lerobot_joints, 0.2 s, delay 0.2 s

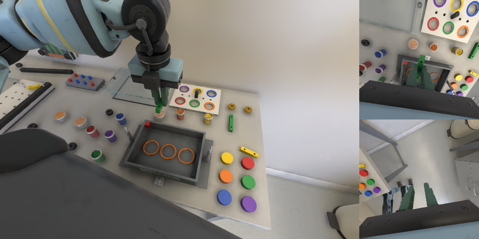R joints 133 80 -77 128 106 -107 51, 373 -366 182, 0 0 -100, 0 -100 0, 26. L joints 131 47 -88 118 -81 94 80, 452 193 132, 0 0 -100, 16 -99 1, 11. Torso joints 319. Base. Camera 209 30 430, 55 24 -80, 40 -91 0
{"right_j1.pos": 132.7, "right_j2.pos": 79.7, "right_j3.pos": -76.7, "right_j4.pos": 127.8, "right_j5.pos": 105.8, "right_j6.pos": -106.6, "right_j7.pos": 50.7, "right_grip.pos": 24, "left_j1.pos": 131.3, "left_j2.pos": 46.8, "left_j3.pos": -87.6, "left_j4.pos": 117.6, "left_j5.pos": -81.1, "left_j6.pos": 94.5, "left_j7.pos": 80.4, "left_grip.pos": 10, "t1.pos": 318.7, "forward.pos": 0.0, "left.pos": 0.0, "turn_left.pos": 0.0}

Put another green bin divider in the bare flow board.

{"right_j1.pos": 132.8, "right_j2.pos": 79.6, "right_j3.pos": -76.6, "right_j4.pos": 127.7, "right_j5.pos": 105.8, "right_j6.pos": -106.8, "right_j7.pos": 50.7, "right_grip.pos": 24, "left_j1.pos": 132.7, "left_j2.pos": 65.1, "left_j3.pos": -87.9, "left_j4.pos": 125.9, "left_j5.pos": -80.1, "left_j6.pos": 96.3, "left_j7.pos": 70.5, "left_grip.pos": 6, "t1.pos": 317.9, "forward.pos": 0.0, "left.pos": 0.0, "turn_left.pos": 0.0}
